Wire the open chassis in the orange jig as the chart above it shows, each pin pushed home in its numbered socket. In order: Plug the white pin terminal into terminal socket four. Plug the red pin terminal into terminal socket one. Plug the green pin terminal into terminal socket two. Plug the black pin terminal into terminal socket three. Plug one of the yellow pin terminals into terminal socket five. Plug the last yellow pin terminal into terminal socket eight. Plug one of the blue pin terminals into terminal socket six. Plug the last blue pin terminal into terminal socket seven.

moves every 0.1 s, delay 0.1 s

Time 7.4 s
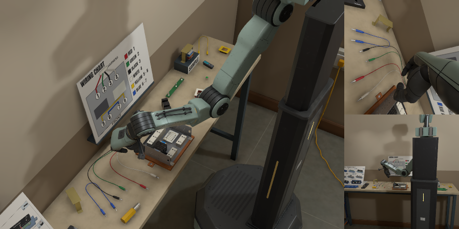C547 R462837520527591533404522518012t522533629i524574630m508553590r487548580e540801551

Ri500499500
R500500500500500500500t500500499i501494498m500500499r500501498
Rt500497500i500499500m500499500r500500499
Rt500501500m500500501
Rt500504500m500500501r500500501
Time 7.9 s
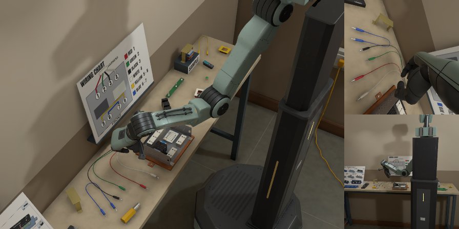C547 R462837520527590533404522518007t522536629i524572630m508552590r487548579e541801551

Rt500503500
Rt501507497i502493497m500500497r500500498
Rt500501500i500501500m500500499r499500500
R501501499i500499500
R509506498497500499500t499502502i499498502r500500501
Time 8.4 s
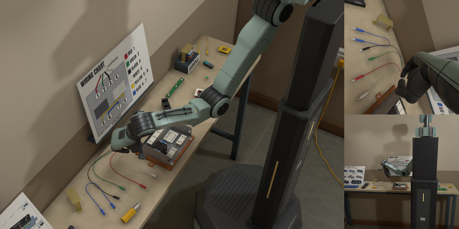C547 R462837520527590533404522518002t523541628i525571630m508552589r486548579e541801551

R517513495494500497500t500504501i500496501m500500501
R523520491493500497500t500505500i501495500
R525525487493499496500t500505500i501495500
R528525490493499496500t500504500i501495500
R529522496493500497500t500504500i500497500
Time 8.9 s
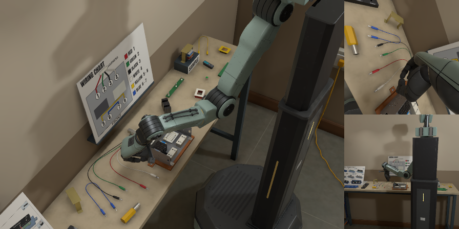C547 R474848514532592522405530513000t522547629i525564631m508552589r487548580e549807555

R530520505493500497500t500500499i500499499
R528518511494500497500t500502498i500497498m500500498r500500498
R519519510496500498500m500500496r500500497
R509518506498500499500r500500496
R503512502m500500496r500500497
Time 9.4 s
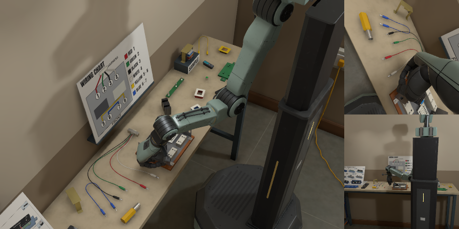C547 R487859518535593514407534510000t522547628i525563630m508552586r487548577e559814564

Rm500500497r500501497
hold
Rm500500498
Rr500500499
hold
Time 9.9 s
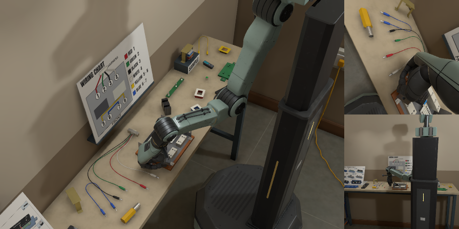C547 R487860518535593514407534510000t522547628i525563630m508552582r487549574e559814564

hold
R500505500
R500510500
R500511501
R499510500
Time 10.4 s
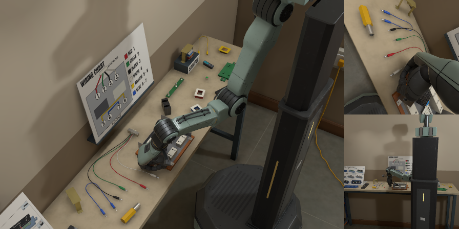C547 R486863518535592514407534510000t522547628i525563630m508552582r487549573e560814565

R500509500t500501499
R500506500
R499503498
R497501495i500499499
R496500493t501505498i501496498m500500501
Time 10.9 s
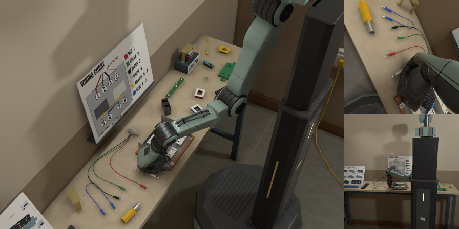C547 R485866516535592514407534510000t522547628i525562630m508552582r487549573e559814564

R496499494t502513493i503488493m500501500
R499496497t503520488i504482487m500501498r500501498
R501493501t503521488i504481487m500500496r500501497
R501495502t504521488m500500496r500501497
Rm500500497r500501497
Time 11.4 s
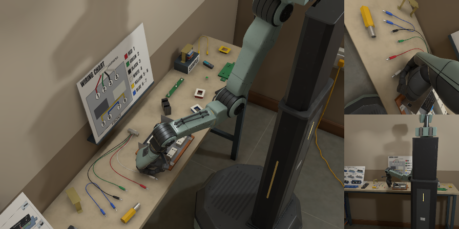C547 R485864515535593514407534510000t522549628i526561630m508553579r487550570e558813563

Rt504521487i504481487m500501497
Rt503514491i503487492m500500497r500501497
R500498500499500500500t502511492i502490493m500500497
R498493499497498500500t502506495i502496496m500499502r500499501
R497489498495495500500t501496498i500506499m500499509r500498506
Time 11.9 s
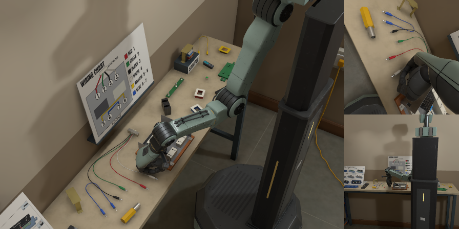C547 R485863515535593512406534509000t522548628i526561629m508553575r487551567e558813563

R495491497493491500500t500489500i499514501m500499514r500495509
R493496497491489500500t500488501i498513502r500497509
R491498497489488501500t499492502r500500507
R491498497487487502500t500498501i499502501
R491498499486487503500r500501502
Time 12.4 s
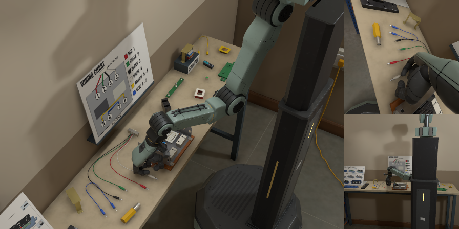C547 R480860513531595501407531479007t522538628i524575631m508552589r487548579e559815568

R491497501486487503500t500501500i499499500
R491497502487487502500t500501500i500499500
R492497503487487502500t500501500i500499500
R493497504487486502500i500499500
R495497504487486501500t500501500
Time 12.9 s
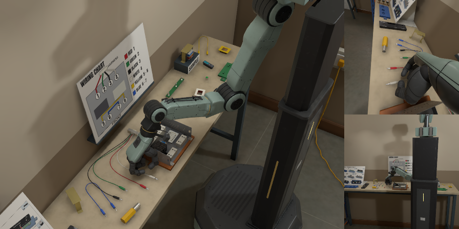C547 R475858513529595486416518449005t522539628i524574631m508552589r487548580e559816575

R496497503487486501500i500499499
R495497502487487502500t500501500i500499500
R496500502489489502500
R497504501490492502500
R500511500493495502500
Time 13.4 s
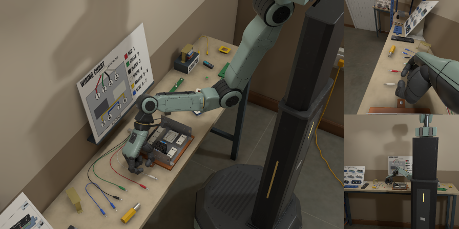C547 R473858513530591473427504431004t522539628i524573631m508552589r487548580e557816579

R502515499496496501500
R502510499
R500503500499500500500
hold
R500500500
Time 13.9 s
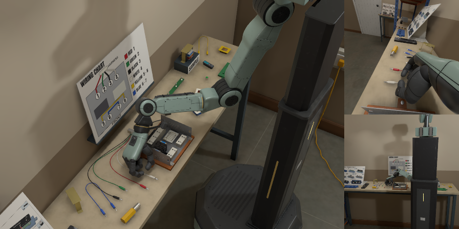C547 R474862513530591470430500429004t522540628i524573631m508552589r487548580e557816579

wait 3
R501500500t500497500i499503499
R503501499
R504502498i500503500
R505502498500499500500
R505502498
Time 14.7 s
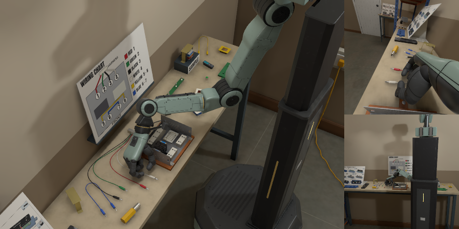C547 R476863512530591471430500428008t522537628i524576630m508552589r487548580e558816579

R504502498
R504502499
R505503499500499500500
R505503498
R505502498
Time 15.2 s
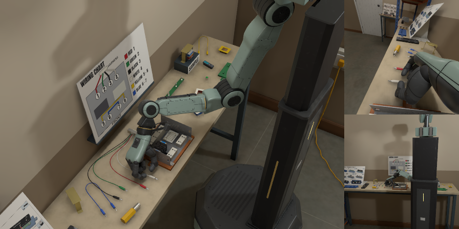C547 R478864511531591471431500428008t522537628i524576631m508552589r487548580e560817579

R504502499
R501503500
R500504500
R500504500
R500504500
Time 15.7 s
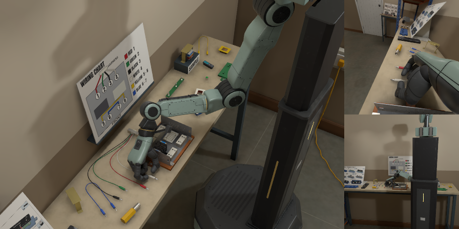C547 R479866511531591471431500428008t522537628i524576631m508552589r487548580e561817579

R500504500
R500504500
R500504500
R500504500
R500505500
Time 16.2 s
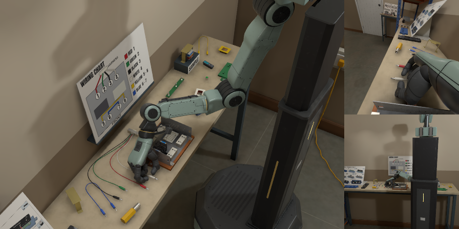C547 R479868511531591471431500428008t522537628i524576631m508552589r487548580e561817579

R500500500
Ri499500500
hold
hold
hold
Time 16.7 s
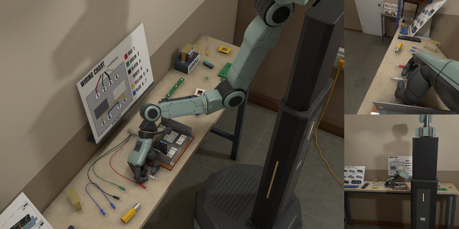C547 R479868511531591471431500428008t522537628i523576630m508552589r487548580e561817579

Rt500499501
Rt500501501i500498500
Rt500504500i501495500
Rt500504500
R500501500i501495500
Ri500495500
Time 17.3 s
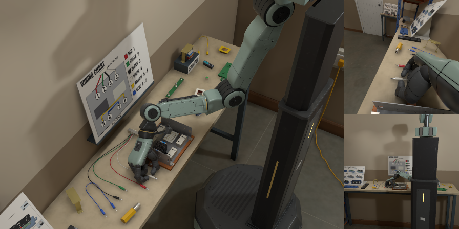C547 R479868511531591471431500428003t523540628i524572630m508552589r487548580e561817579

Ri500495500
Rt499502500i500495500
Rt499504500i500495500
hold
Rt500499500i500499500
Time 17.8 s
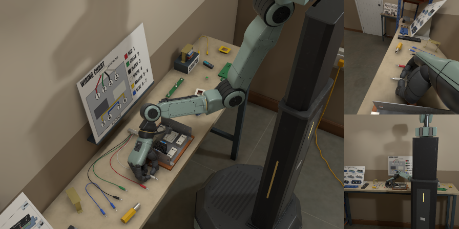C547 R479868511531591471431500428000t522542628i525565631m508552589r487548580e560817579

Rt500501499i500498498m500500499r500500499
Rt500502499i501497498m500500497r500500497
R500501500t500503499m500500496r500500496
Rt500504499i501497499m500500496
Rm500500496r500500496
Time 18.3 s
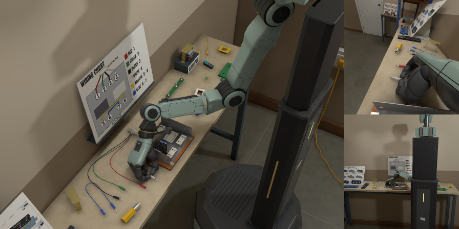C547 R479868511531591471431500428000t523542628i525564630m508552586r487548576e560817579

Rt500505498i500496498m500500496
Ri500495498m500500496r500500497
Rt500506498m500500496r500501497
Ri501494497m500500496r500501497
R500498500r500501497
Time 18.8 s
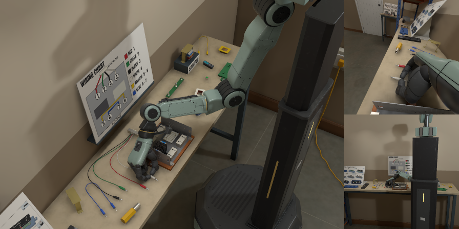C547 R479868511531591471431500428000t523543628i525564631m508552580r487549572e560817579

R500493500m500501497r500501497
R500487500500499501500t500505498i501496498
R500479500503500502500t500503499i500497499m500501499r500502499
R499474499506500503500m500500502r500501501
R497475499509501505500m500500503r500500502
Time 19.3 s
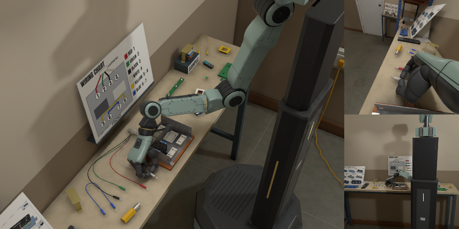C547 R479861511529592474431501428000t522543629i525564631m508553576r487551568e561817579

R496477500512502507500t501504498i501496498
R495478501514503508500i501496497m500501500r499500500
R495478503515503510500t501505497m500501498r500501499
R496478505514504511500t501506497i501495497r500501498
R497478507513505511500m500500498
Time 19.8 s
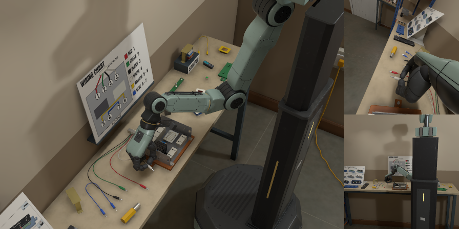C547 R475848513513599496427507432000t523543629i525564631m508554578r486551569e561817575

R498478509513506511500
R499477512513506512500r500500499
R502478515513505512500
R505480518513505511500
R507482522514505511500
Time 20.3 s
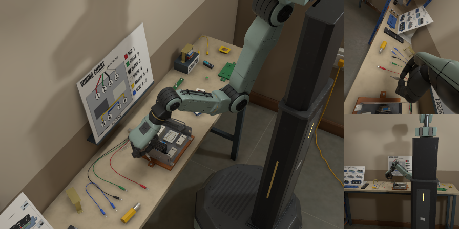C547 R474836521492598519418505442000t523543629i525564631m508554576r486552567e565817573

R509485526515505510500
R510490529515505510500
R511493531515506509500
R512496532515506508500
R511499533516506508500
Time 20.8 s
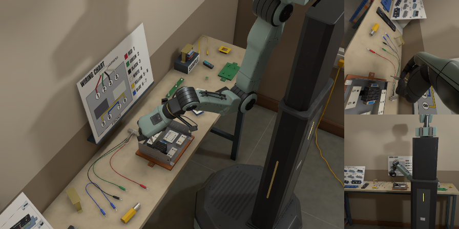C547 R479828537478586546412502453000t523543629i525564631m508554576r486552567e575820577

R510502533516507508500
R509503532516507508500
R508503531516506508500
R508504529516505509500
R508505526515505509500
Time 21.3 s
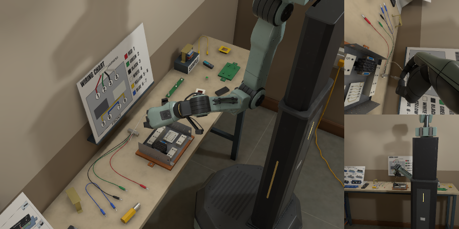C547 R484828556473565571407500464000t523543629i525564631m508554576r486552567e585821584

R508505523514504508500
R506506518513503508500
R505509514511502507500
R504514509508500504500
R502514506505500502500
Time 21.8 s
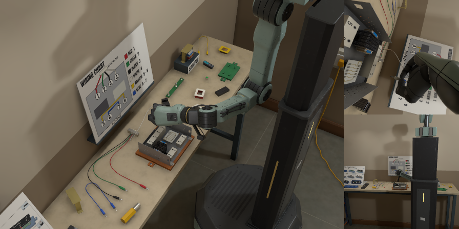C547 R488831567470543585405494469000t523543629i525564631m508554576r486552567e591822591

R501508503t500505498i500496498
Rt500504498
Rt500503499i500498499m500500501r500500501
R500500500m500499503r500499503
hold
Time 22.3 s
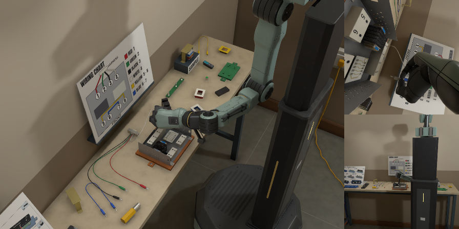C547 R488834568469540586405494469000t522543629i525564631m508554577r486551568e592822592

Rm500499503r500499503
hold
hold
R499507501500500501500
R498515501
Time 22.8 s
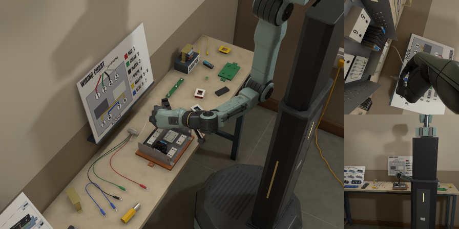C547 R488835568469540586405493469000t522543629i525564631m509553580r487550571e592821592

R498518501
R499517501
R500515501
R500511500
R500508499
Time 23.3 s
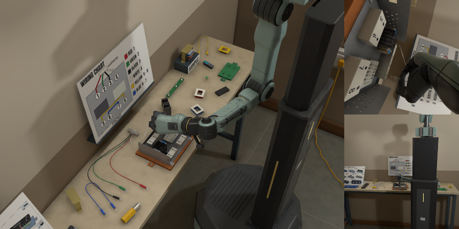C547 R487843569469540586405493469000t522543629i525564631m509553580r487550571e593821593

R500506500
R500505500
R500505500
R500504500t501503498
Ri501496498
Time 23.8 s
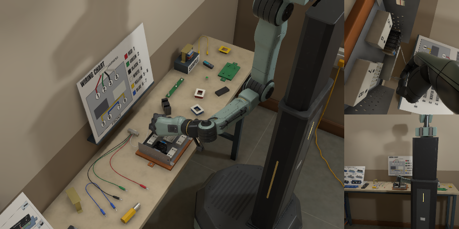C547 R487846568469540586405493469000t522543629i525565631m509553580r487550571e593821593

Rt502504498m500501499r500500499
Rt502505498i501495497m500501498r500501498
Rm500501497r500501497
Rt501506497i501494496
Ri501494497m500500498
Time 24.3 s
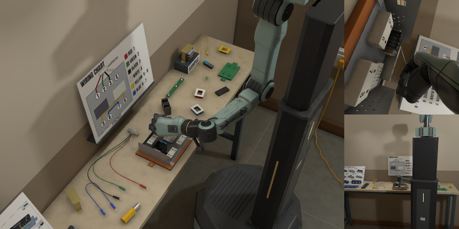C547 R487846568469540586405493469000t522543628i525565631m509554577r486551568e593821593

Rr500500499
hold
hold
R500501500t502511495i502489494m500500501r500500501
Rt503518490i504483488
R500502500t504521488i505480486
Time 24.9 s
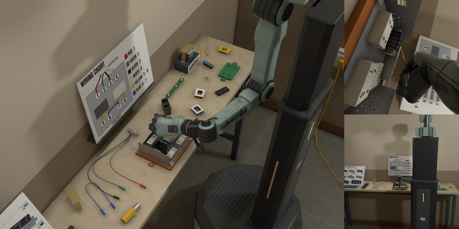C547 R487846568469540586405493469000t522544628i525565632m509554577r486551568e593821593

Rt504522488i505479486r500500499
Ri505479485m500500499
R500503500
R499502500
R499501500
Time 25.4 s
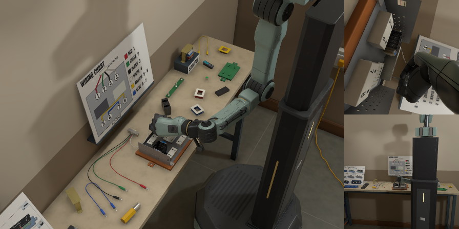C547 R487846568469540586405493469000t522544628i525565632m509554576r487551568e593821593

hold
R500500501
R500499502
R500499501
R501499499t504517490i504482487m500501499r500501499
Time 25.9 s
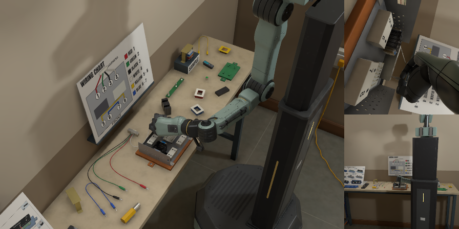C547 R487846569469540586405493469000t522544628i525565632m509554576r487551568e593821593

R502499498t503513493i503485490m500501498r500501498
R501500499t503509495i503488493
R500502500
R500503500m500500501r500500501
R501504501t502512494i495486490
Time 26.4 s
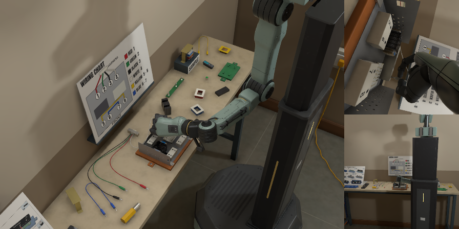C547 R487846568469540586405493469000t522544629i534564632m509555574r486552566e593821593

Rt503515492i494485488
R499501501t502513494i498491494
R499501500i500489493m500499501r500499501
R500500500t503514494i502488493m500499502r500499502
R501499500i503488492
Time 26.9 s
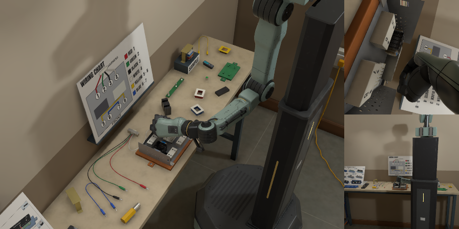C547 R488847568469540586405493469000t521548627i526560630m509554576r487551568e593821593

Rt503515492i502487491
hold
hold
Rt503512493i502490492m500501497r500501498
Rt502507496i501494495r500501497
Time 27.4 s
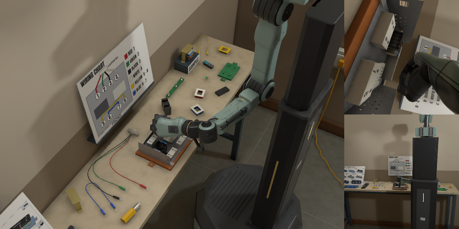C547 R488847568469540586405493469000t521548627i526560630m509554577r486551568e593821593

Rt502503498i501498498m500501497
Rt501498500i500502500m500501497r500501497
Rt501497501i500502501m500500501r500500501
Ri500502500m500498504r500498504
Rm500498507r500498506
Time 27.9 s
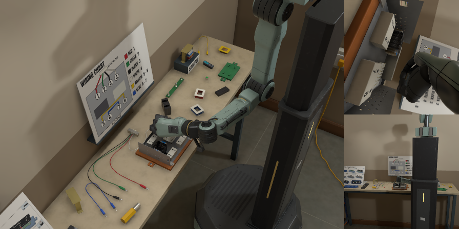C547 R488847568469540586405493469000t522546627i526563630m509554576r487551568e593821593

Rt502508496i502492495m500499506r500498505
Rt503516491i503485490m500500503r500500502
Rt503519488i503483488m500500499r500500499
Rt502514492i501487492m500500497r500501497
Rt502508496i502493496m500500497r500501497
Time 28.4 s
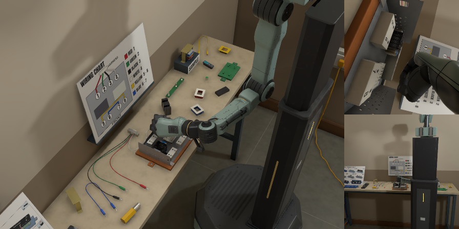C547 R488847568469540586405493469000t521549626i526561628m509553578r486551569e593821593

Rt502503498i502497498m500500497r500501497
Rt501499500i500501500m500500497r500501497
Rt500496501i498504502m500501497
Rm500501501r500500501
Rm500500504r500499504
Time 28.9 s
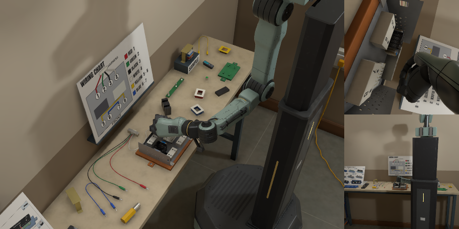C547 R488847568469540586405493469000t522545627i527564630m509554575r486552566e593821593

Rt501508496i501492495m500499506r500498505
Rt503517491i503484489m500499503
Rt503519489i503483488m500500499r499500500
Rt503514492i502487491m500500497r500501497
Rt503510495i503491495m500500497
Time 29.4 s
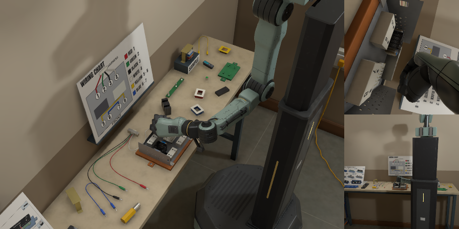C547 R488847568469540586405493469000t521548625i526561628m509553578r486551570e593821593

Rt502505497i502495497m500500497r500501497
Rt501500500i501500500m500501497r500501497
Rt501498501i501502501m500500498
Rt500495501i500505501m500499502r500499502
Rt500491502i499510502m499499507r500496507
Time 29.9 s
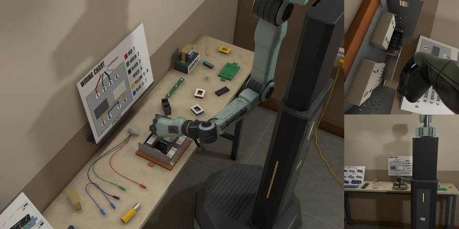C547 R488847568469540586405493469000t521545627i527565629m509553576r486551567e593821593

Rt500490502i498513502m499499513r500497512
hold
Rt500498501i498504500m500501508r500500507
R500499500m500501503
Rt501501500i500499500
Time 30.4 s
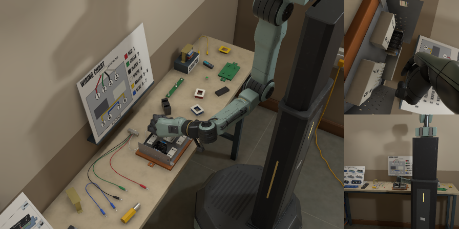C547 R488847568469540586405493469008t521537629i524576631m508553589r486548579e593821593

R500499500t501501500i500498500
R500495499t501501500i500499500
R501489498t500501500
R501482497t500501500
R501477496
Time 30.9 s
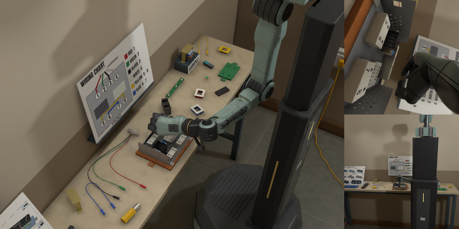C547 R488842568469540586405493469006t522539629i524574631m508553589r486548580e593821593

R499477497498501500500t500501500i500499500
R494479500496501499500
R486484508493501498500
R481490516492502498500
R482494517492502499500
